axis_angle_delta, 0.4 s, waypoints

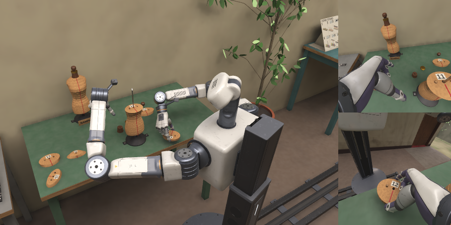R 432 -70 818, -37 -20 -91, -50 86 1, 52, tips 15 0 125, 16 91 126, 6 44 69, -10 40 61, -20 39 55. L 625 212 1040, 1 -41 -91, -100 -7 2, 64, tips 15 7 125, 15 -100 125, 6 -44 74, -10 -40 66, -21 -40 59. Base. Camera -424 838 1889, 56 -58 -59, -72 -70 1

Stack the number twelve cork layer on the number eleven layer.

right position: 0.7 2.1 6.0; rotation: 0.02 0.04 -1.00 13.8; gripper: 3.7; thumb: 0.1 1.6 0.1; index: 0.1 -1.4 0.0; middle: 0.0 0.0 -0.5; ring: 0.0 0.0 -0.3; little: 0.0 0.1 -0.3
left position: 0.0 0.0 0.1; gripper: 6.3; thumb: 0.0 0.0 0.0; index: 0.0 0.0 0.0; middle: 0.0 0.0 0.0; ring: 0.0 0.0 0.0; little: 0.0 0.0 0.0
base: 0.0 0.0 0.0
